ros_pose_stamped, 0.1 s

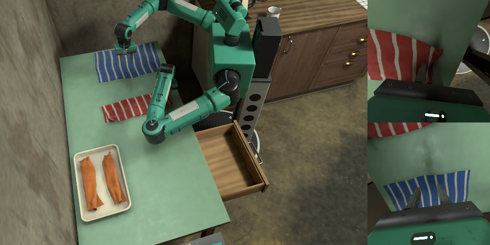R 617 -83 935, 3 0 -100, 95 32 3, 44. L 382 78 814, 2 1 -100, -95 -33 -3, 15. Base. Camera 298 1247 2139, -1 -60 -80, -100 -1 2
right_pose: {position: {x: 0.6174, y: -0.0830, z: 0.9350}, orientation: {x: 0.585, y: 0.811, z: 0.008, w: 0.011}}
right_gripper: {position: 0.0437}
left_pose: {position: {x: 0.3819, y: 0.0782, z: 0.8139}, orientation: {x: -0.814, y: 0.580, z: -0.007, w: 0.010}}
left_gripper: {position: 0.0153}
base: {forward: 0.0000, left: 0.0000, turn_left: 0.000}

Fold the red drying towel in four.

right_pose: {position: {x: 0.6175, y: -0.0830, z: 0.9350}, orientation: {x: 0.585, y: 0.811, z: 0.008, w: 0.010}}
left_pose: {position: {x: 0.3845, y: 0.0796, z: 0.8112}, orientation: {x: -0.814, y: 0.580, z: -0.007, w: 0.010}}
left_gripper: {position: 0.0093}
